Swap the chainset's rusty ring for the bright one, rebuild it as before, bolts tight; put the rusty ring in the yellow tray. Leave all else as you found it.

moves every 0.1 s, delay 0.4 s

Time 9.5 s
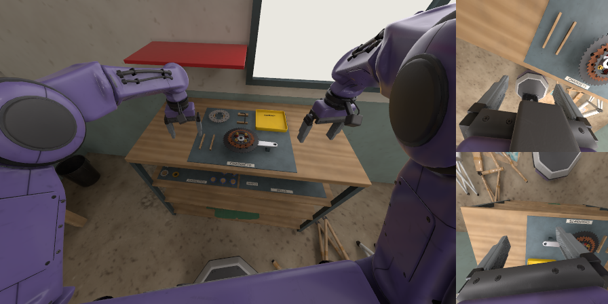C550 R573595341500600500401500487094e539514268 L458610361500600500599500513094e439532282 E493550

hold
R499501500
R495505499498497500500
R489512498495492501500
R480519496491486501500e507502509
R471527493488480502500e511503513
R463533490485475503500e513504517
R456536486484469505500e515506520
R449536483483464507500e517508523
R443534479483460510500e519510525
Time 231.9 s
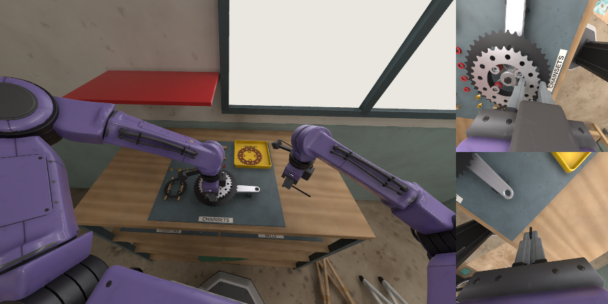C547 R554626324500600500564500577004e614589268 L486636320499600500495500400029e417538301 E513546

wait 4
L501501501
L501502501
L500502500
hold
hold
hold
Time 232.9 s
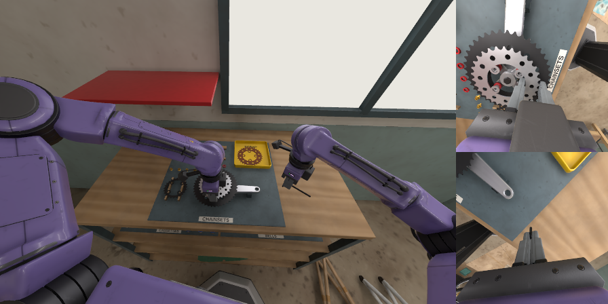C547 R554626324500600500564500577004e614589269 L486637320499600500495500400029e417538302 E513546

L500503500
L500505500
L500505500
L500502500500499499510
L500501500500499499506
hold
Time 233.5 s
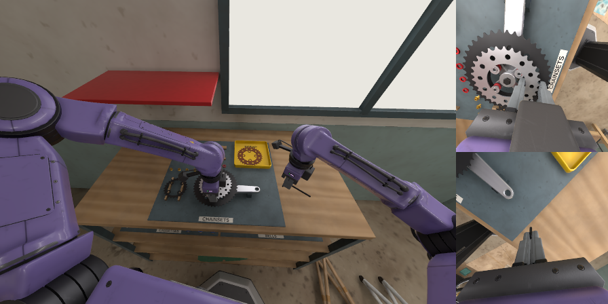C547 R554626324500600500564500577004e614589269 L486638320500600500495500400029e418539302 E513546

L500500500
hold
hold
hold
L500495500
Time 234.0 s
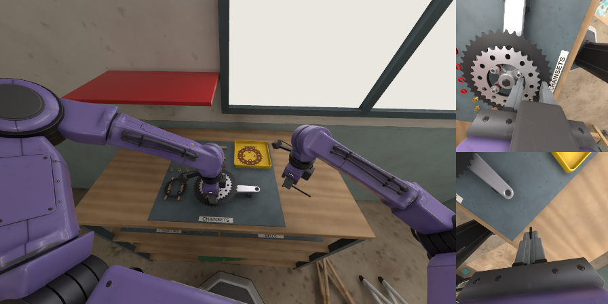C547 R554626324500600500564500577004e614589269 L486639320500600500496500400035e417539302 E513546

L500490500500499500500
L498486504500494500500
L495487510500487500500
L490490522500479500500e495497496
L486494533500474500493e495500498
L481497544500471500500e496503501
L477499551500469500500e499505503
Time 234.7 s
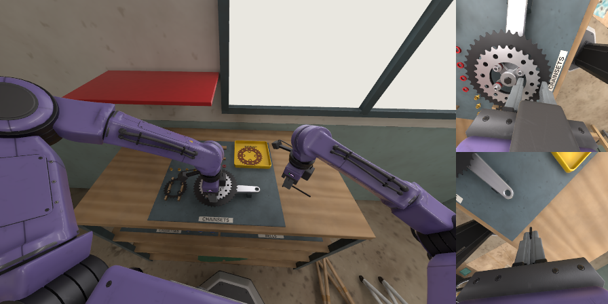C547 R554626324500600500564500577004e614589269 L486635321500600500500500400035e416537300 E513546

L476500554500470501500e501506505
L475501555500471501500
L476507554500471500500
L477514553501471500500
L479523548501471500500
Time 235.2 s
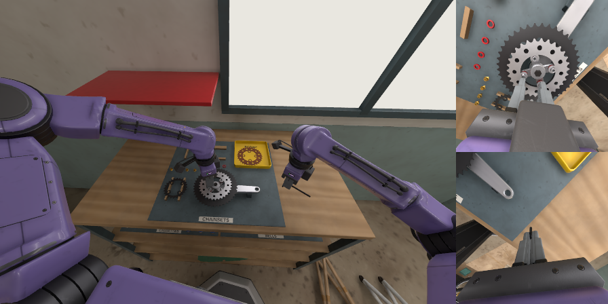C547 R554626324500600500564500577004e614589268 L478633338500600500541500409028e415538301 E513546

L481528542501472500500
L486527532501475500500e511520515
L490524522501479500500
L495520512501486500500
L498516506501492500500
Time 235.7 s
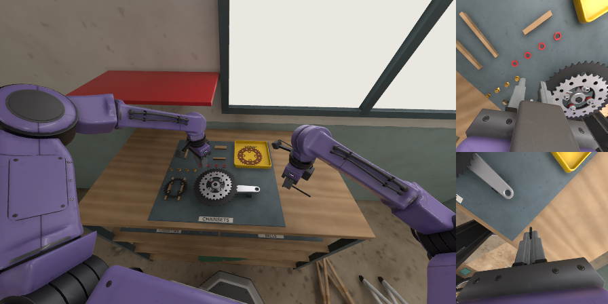C547 R554626324500600500564500577004e614589269 L468639361500600499577499436028e420544307 E513546

L499510502
hold
hold
L500500499500500500500
hold
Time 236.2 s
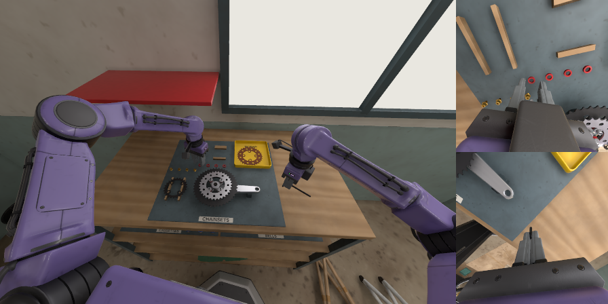C547 R554626324500600500564500577004e614589269 L465648369500600500590500457028e423550311 E513546

L500501500
L500505500
L500510500
L500510500
L500506500
L500502500
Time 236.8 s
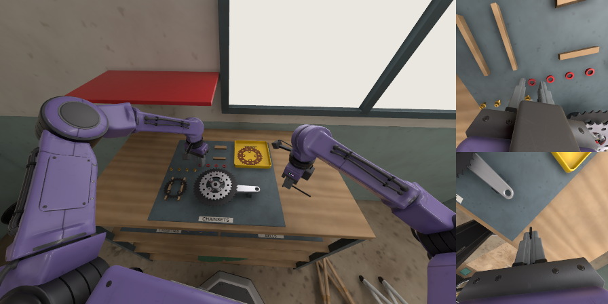C547 R554626324500600500564500577004e614589269 L464649369500600500590500457028e423550311 E513546

hold
L500500500500500500472
L500500500
hold
hold
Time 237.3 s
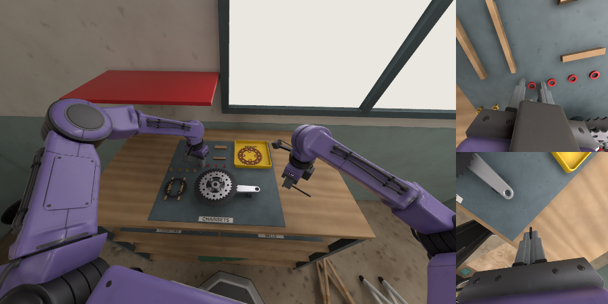C547 R554626324500600500564500577004e614589269 L464652369500600500590500457028e423551311 E513546

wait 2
L500494500
L500489499500499500500
L501483499500497500500
L502480496500492500500
L507474487500481500500
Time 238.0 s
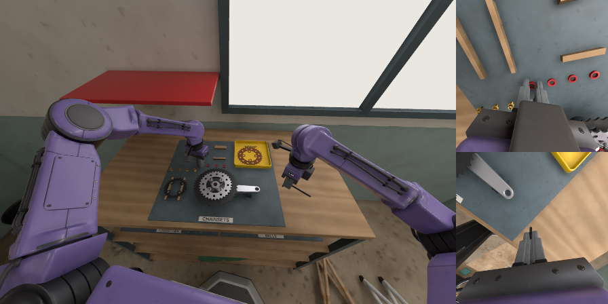C547 R554626324500600500564500577004e614589269 L464652369500600500590500457014e423551311 E513546

L513468476500469500500e506468483
L521467463499460500500e511461478
L525470454499457500500e517458474
L527478449499455500500e524459471
L527485449499455500500e528463470
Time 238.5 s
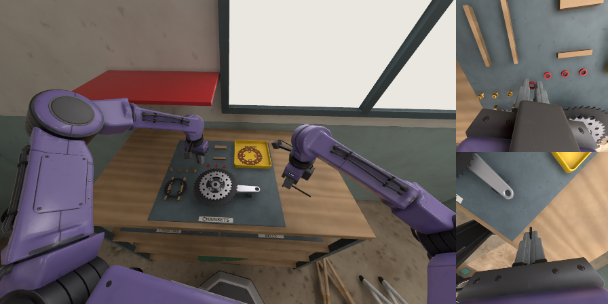C547 R554626324500600500564500577004e614589268 L467642365500600501597500477014e424543307 E513546

L523493456499458500500e529471474
L518499466499463500500e528479480
L512506478499471500500e522489489
L507510488500480500500
L503509494500489500500
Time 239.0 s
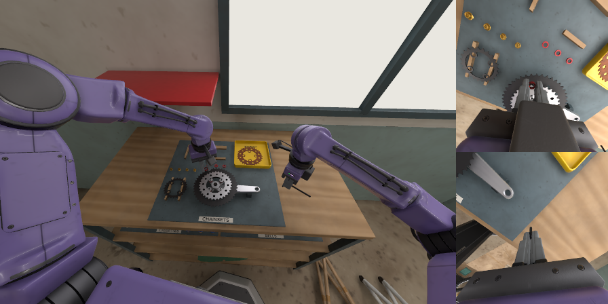C547 R554626324500600500564500577004e614589269 L477633346500600501593500537014e432528297 E513546

L501505498
hold
hold
hold
hold
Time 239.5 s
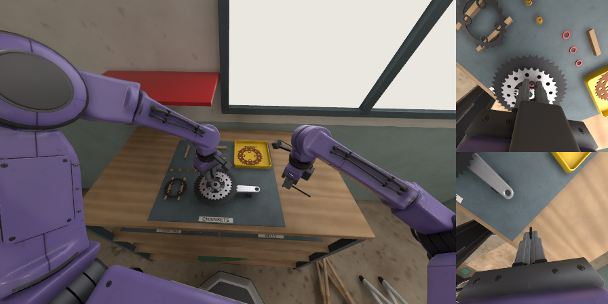C547 R554626324500600500564500577004e614589268 L481636338500600500574500567014e441523292 E513546

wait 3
L500500500500500499500
L500501499
L500502499
L500503499
L500503500
hold
hold
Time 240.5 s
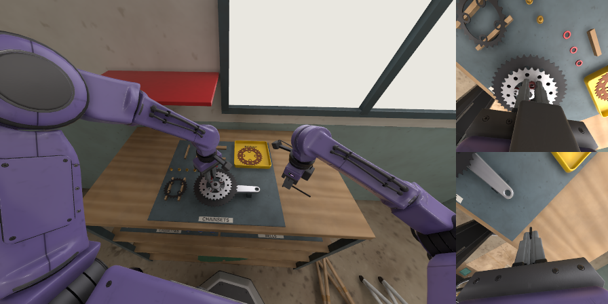C547 R554626324500600500564500577004e614589269 L481636338500600500574500567014e441523292 E513546

hold
L500501500
L500503500500500500510
hold
L500502500
hold
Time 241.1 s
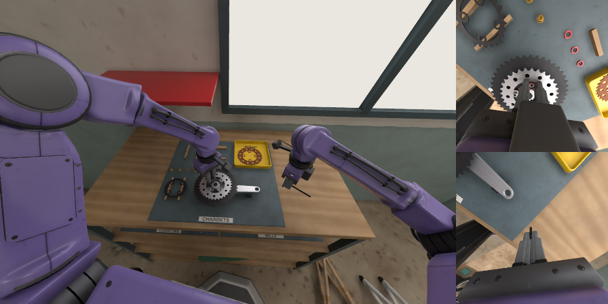C547 R554626324500600500564500577004e614589269 L481637338500600500574500567014e441523293 E513546

hold
hold
L500495500
L500490501500502500500
L498488508500509500500
L496489516500517500500
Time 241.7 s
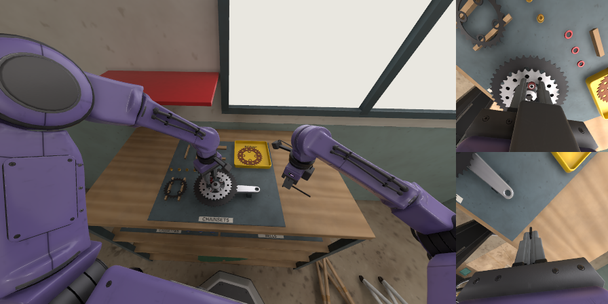C547 R554626324500600500564500577004e614589269 L481638338500600500574500567024e442524293 E513546

L494494528500523500500
L491498538500527500504
L489506546500529500500e483530528
L488514550500529500500e485536531
L489523546501528500500
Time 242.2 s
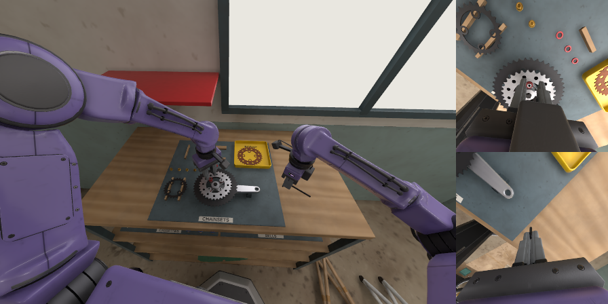C547 R554626324500600500564500577004e614589269 L480633343501600500584500554024e438525295 E513546

L490529540501526500500
L493529528501522500500
L496525518501517500500
L498520509501511500500
L500516504501506500500
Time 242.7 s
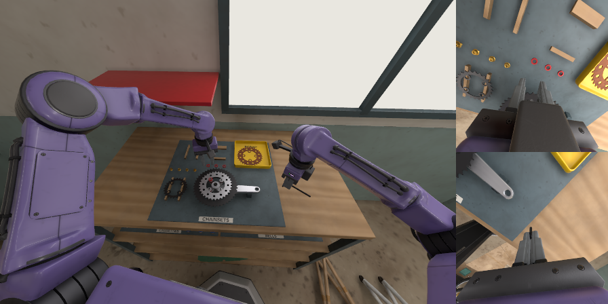C547 R554626324500600500564500577004e614589268 L476640363500600499599500513028e433540307 E513546

hold
L500504500500501500500
L500501500
hold
hold
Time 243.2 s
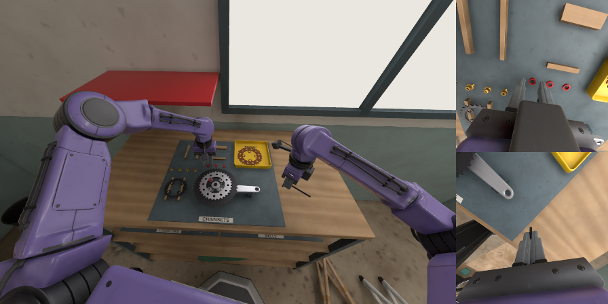C547 R554626324500600500564500577004e614589269 L474649368500600500600500496028e433548312 E513546

L500505500
L500510500
L500510500
L500506500
hold
hold
